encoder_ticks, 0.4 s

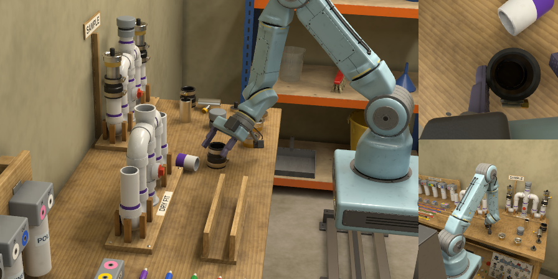R joints 14 38 0 135 -57 -49 22, 496 17 50, 46 54 -70, 76 -65 0, 67. Torso joints 445. Base. Camera 320 1758 903, 11 -90 -42, -99 -14 3
2209,2482,2048,3583,1398,1485,2302,67,445,0,0,2048

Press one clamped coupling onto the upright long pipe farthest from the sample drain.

2209,2482,2048,3583,1398,1485,2302,28,445,0,0,2048
